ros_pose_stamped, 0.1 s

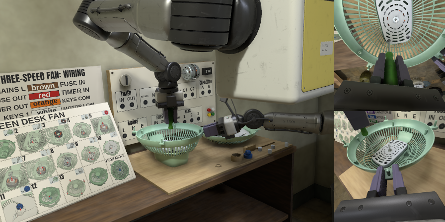R 404 -156 133, 73 62 -26, 65 -76 0, 16. L 466 -28 194, 0 1 -100, -45 -89 -1, 20. Base. Camera -314 591 431, 77 -60 -20, -62 -78 -6
right_pose: {position: {x: 0.4045, y: -0.1557, z: 0.1331}, orientation: {x: -0.746, y: -0.274, z: -0.569, w: 0.210}}
right_gripper: {position: 0.0157}
left_pose: {position: {x: 0.4664, y: -0.0279, z: 0.1939}, orientation: {x: -0.973, y: 0.229, z: -0.001, w: 0.003}}
left_gripper: {position: 0.0195}
base: {forward: 0.0000, left: 0.0000, turn_left: 0.000}

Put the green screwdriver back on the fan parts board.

right_pose: {position: {x: 0.4044, y: -0.1556, z: 0.1331}, orientation: {x: -0.746, y: -0.274, z: -0.570, w: 0.209}}
right_gripper: {position: 0.0307}
left_pose: {position: {x: 0.4649, y: -0.0283, z: 0.2200}, orientation: {x: -0.974, y: 0.226, z: 0.002, w: -0.002}}
left_gripper: {position: 0.0117}
